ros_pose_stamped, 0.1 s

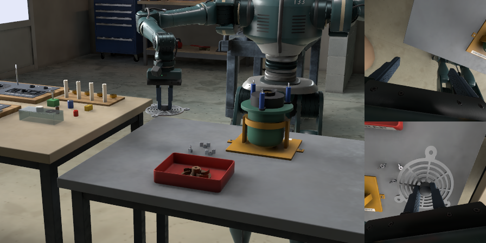R 491 -344 151, 0 0 -100, 20 -98 0, 24. L 299 373 310, 0 0 -100, 0 -100 0, 110. Base. Camera 2080 113 599, -93 -23 -29, -24 97 0
right_pose: {position: {x: 0.4914, y: -0.3437, z: 0.1509}, orientation: {x: 0.995, y: 0.098, z: -0.002, w: 0.002}}
right_gripper: {position: 0.0239}
left_pose: {position: {x: 0.2986, y: 0.3729, z: 0.3099}, orientation: {x: -1.000, y: -0.001, z: -0.001, w: 0.000}}
left_gripper: {position: 0.1100}
base: {forward: 0.0000, left: 0.0000, turn_left: 0.000}

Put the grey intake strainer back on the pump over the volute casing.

right_pose: {position: {x: 0.4813, y: -0.3059, z: 0.1898}, orientation: {x: 0.995, y: 0.099, z: -0.004, w: 0.001}}
right_gripper: {position: 0.0000}
left_pose: {position: {x: 0.2987, y: 0.3730, z: 0.3098}, orientation: {x: -1.000, y: -0.001, z: -0.001, w: 0.000}}
base: {forward: 0.0001, left: 0.0000, turn_left: 0.000}
